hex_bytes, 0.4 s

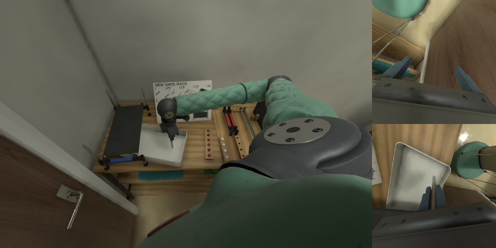R -78 631 439, 0 100 0, 45 0 -89, 11. L -299 956 -183, -25 87 42, -90 -5 -44, 110. Base. Head -38 50. Camera 1653, 0 77 64, 100 0 0

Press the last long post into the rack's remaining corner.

36E72079C8078166EFFF5801804802800800800000800800800800800
